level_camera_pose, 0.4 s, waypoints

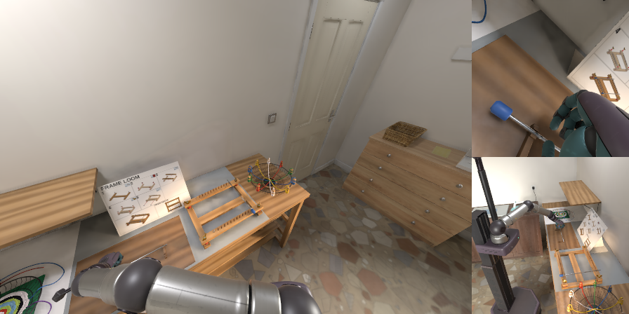R -558 858 264, 5 100 3, -52 0 85, 7, tips 17 31 106, 18 62 107, 6 43 74, -10 41 66, -22 39 59. Base. Camera 889, 0 60 80, 100 0 0
R361714316505600503448500585007t500500500i500500500m500500500r500500500l500500500 B500500500

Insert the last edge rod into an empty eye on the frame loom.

R361720316505600503448500586007m500500499r500500499l500500499
